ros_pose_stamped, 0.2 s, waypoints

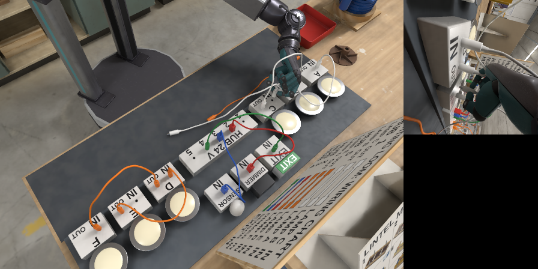R 791 -187 74, -31 -84 -44, 93 -37 4, 0, tips 18 36 104, 20 58 104, 7 33 70, -8 29 66, -17 29 61. Base. Camera 847 -764 769, -22 43 -87, 88 48 1
pose: {position: {x: 0.7910, y: -0.1869, z: 0.0736}, orientation: {x: 0.707, y: 0.467, z: -0.429, w: 0.314}}
gripper: {position: 0.0000}
thumb: {thumb_x: 0.0179, thumb_y: 0.0361, thumb_z: 0.1045}
index: {index_x: 0.0200, index_y: 0.0576, index_z: 0.1035}
middle: {middle_x: 0.0066, middle_y: 0.0327, middle_z: 0.0700}
ring: {ring_x: -0.0076, ring_y: 0.0289, ring_z: 0.0663}
little: {little_x: -0.0168, little_y: 0.0293, little_z: 0.0606}
base: {forward: 0.0000, left: 0.0000, turn_left: 0.000}

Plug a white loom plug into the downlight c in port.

pose: {position: {x: 0.7910, y: -0.1869, z: 0.0737}, orientation: {x: 0.706, y: 0.468, z: -0.429, w: 0.314}}
thumb: {thumb_x: 0.0189, thumb_y: 0.0441, thumb_z: 0.0994}
index: {index_x: 0.0210, index_y: 0.0491, index_z: 0.0984}
middle: {middle_x: 0.0066, middle_y: 0.0328, middle_z: 0.0700}
ring: {ring_x: -0.0083, ring_y: 0.0291, ring_z: 0.0631}
little: {little_x: -0.0149, little_y: 0.0299, little_z: 0.0631}
base: {forward: 0.0000, left: 0.0001, turn_left: 0.000}
